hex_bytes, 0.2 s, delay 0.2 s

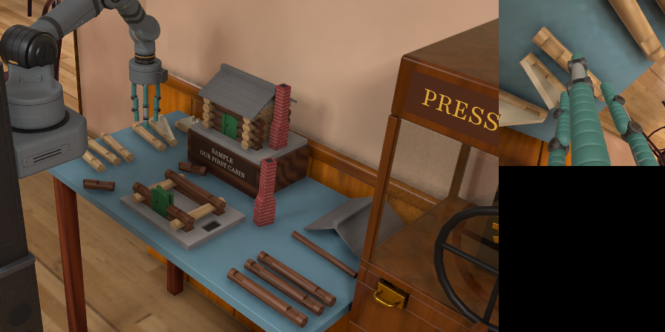R -272 918 1850, 0 100 -1, -79 0 -61, 54. Base. Camera 997, 3 50 87, 100 -7 0

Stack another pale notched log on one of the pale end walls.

80080481B800800800940800800800
